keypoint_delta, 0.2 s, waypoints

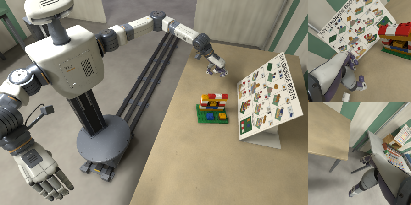R -311 565 199, 0 100 0, 71 0 -70, 96, tips 15 -12 123, 21 106 124, 4 106 125, -13 107 122, -28 104 102. L 339 737 826, 10 99 -6, -88 11 47, 24, tips 16 -20 107, 16 -74 107, 6 -44 74, -10 -40 66, -21 -39 60. Base. Camera 838, -3 76 65, 100 3 0

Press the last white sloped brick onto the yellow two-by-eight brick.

R500500500 L508510524501501498507500512t499500500i500500500m500500500r500500500l500500500 B500500500
